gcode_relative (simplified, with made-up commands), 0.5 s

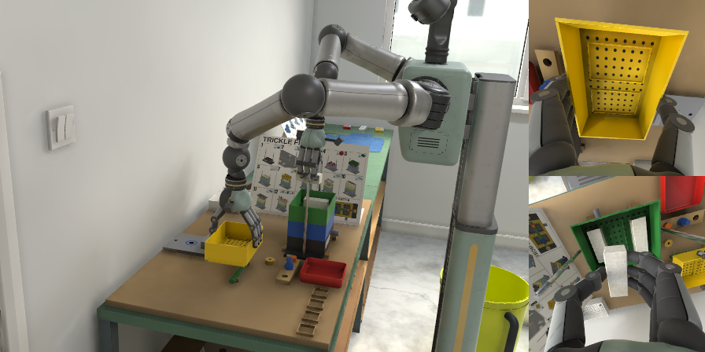R 388 41 257, 1 3 -100, 17 99 4, 24, tips 0 -21 144, 23 21 146, 0 21 146, -23 21 146. L 546 313 124, -1 0 -100, 100 3 -1, 114, tips 0 66 146, 23 -66 148, 0 -66 148, -23 -66 147. Base. Camera 90 1653 739, 26 -92 -29, -96 -28 4

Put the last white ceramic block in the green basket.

T1 G91 G1 X-16.3 Y9.8 Z-60.1 A0.0 B0.0 C8.8 S9.2
T2 G91 G1 X0.4 Y0.3 Z-0.3 A0.0 B0.0 C0.0 S99.2
